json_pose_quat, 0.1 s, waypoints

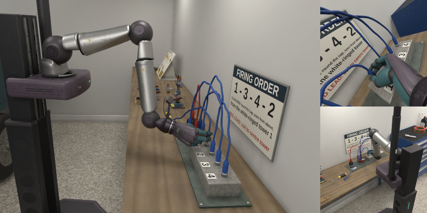R 692 -89 916, 84 44 -30, 46 -89 0, 8, tips 16 36 123, 25 60 126, 5 59 125, -10 43 56, -22 42 51. Base. Camera 525 -989 1329, -3 95 -32, 100 5 5
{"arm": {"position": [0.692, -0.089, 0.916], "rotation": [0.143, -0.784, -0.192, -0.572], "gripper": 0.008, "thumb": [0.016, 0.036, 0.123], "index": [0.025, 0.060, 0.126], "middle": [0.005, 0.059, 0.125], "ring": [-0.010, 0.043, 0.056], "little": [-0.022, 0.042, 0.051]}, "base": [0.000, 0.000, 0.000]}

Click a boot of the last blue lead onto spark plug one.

{"arm": {"position": [0.691, -0.085, 0.901], "rotation": [0.145, -0.787, -0.191, -0.568], "gripper": 0.000, "thumb": [0.024, 0.084, 0.090], "index": [0.017, 0.029, 0.110], "middle": [0.005, 0.032, 0.109], "little": [-0.021, 0.042, 0.051]}}
